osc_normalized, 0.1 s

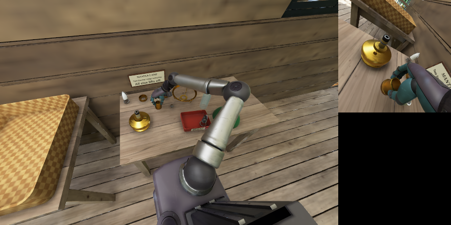R 582 43 110, -1 0 -100, 30 95 0, 28, tips 14 24 124, 24 67 125, 5 67 125, -10 43 56, -22 42 51. Base. Head -17 52. Camera 14 131 729, 59 -18 -79, -29 -96 0

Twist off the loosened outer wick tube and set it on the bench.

[0.005, -0.014, -0.085, 0.008, 0.001, -0.058, 0.72, 0.000, 0.000, 0.000, 0.000, 0.000, 0.000, 0.000, 0.000, 0.000, 0.000, 0.000, 0.000, 0.000, 0.000, 0.000, 0.000, 0.000, 0.000, 0.000, 0.000]
